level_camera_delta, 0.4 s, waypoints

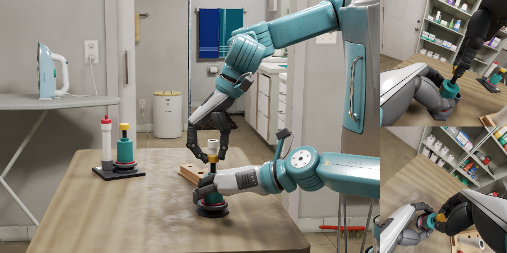R 49 291 1131, 20 98 -4, -96 21 18, 18, tips 15 30 124, 21 63 124, 4 64 124. L 51 361 1128, -39 45 80, 90 1 44, 34, tips 16 -21 124, 21 -69 125, 4 -70 125. Base. Camera 1136, 0 20 98, 100 0 0

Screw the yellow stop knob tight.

R499501503501600500485t501515496i500492498m500498499 L501506500499500499485t495481496i499512497m500506498 B500500500
